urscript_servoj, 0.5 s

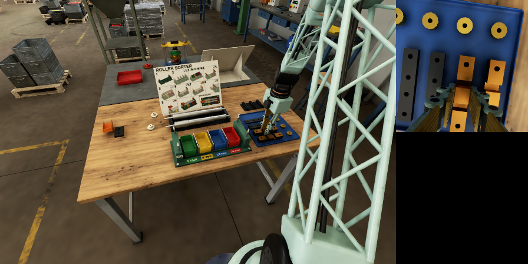R joints 31 44 109 0 27 -121, 661 -382 33, 0 0 -100, -100 1 0, 27. Torso joints 166. Base. Head -15 45. Camera 59 189 738, 68 -18 -71, -26 -97 0
servoj([0.5450, 0.7702, 1.8998, 0.0033, 0.4755, -2.1047])
rq_move(215)
set_torso([0.166])
set_base([0.000, 0.000, 0.0000])
set_head([-0.2605, 0.7854])

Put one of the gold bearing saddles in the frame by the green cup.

servoj([0.5416, 0.7289, 1.8984, 0.0031, 0.5179, -2.0963])
rq_move(229)
set_head([-0.2621, 0.7852])
